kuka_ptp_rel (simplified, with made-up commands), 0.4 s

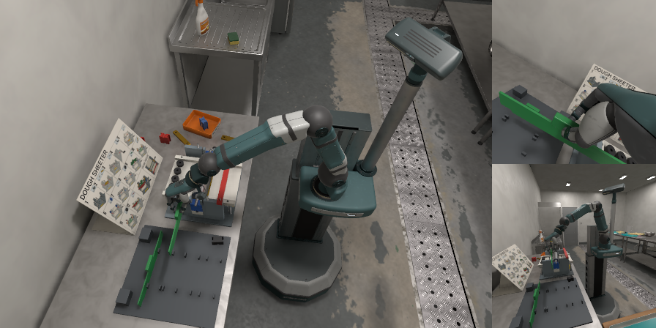R joints 70 17 99 24 27, 297 -555 278, 29 -1 -96, -2 -100 0, 1, tips 15 34 124, 16 56 125, 6 45 63. Torso joints 645. Base. Camera 820 -268 1305, -59 -6 -80, -12 99 2

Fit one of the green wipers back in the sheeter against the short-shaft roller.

PTP_REL {A1 -0.16, A2 0.17, A3 -0.11, A4 -0.03, A5 0.07}
GRIP(0.6)
SET_base({forward -115.4, left -0.1, turn_left 0.04})
